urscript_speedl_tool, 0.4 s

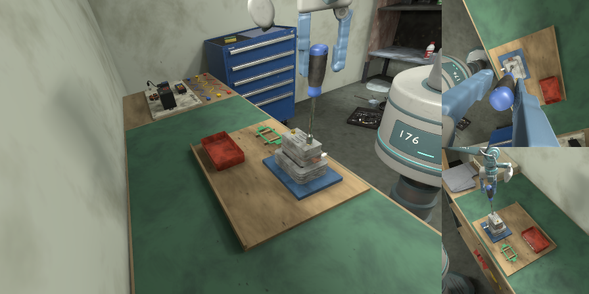R 153 156 455, 0 100 0, -97 0 24, 42. Base. Camera 1317, -9 57 82, 99 16 0

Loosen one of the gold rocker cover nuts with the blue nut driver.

speedl(in_tool([0.000, 0.000, 0.000, 0.00, 0.00, 0.00]), a=5)
rq_move(207)
set_base([0.000, 0.000, 0.000])
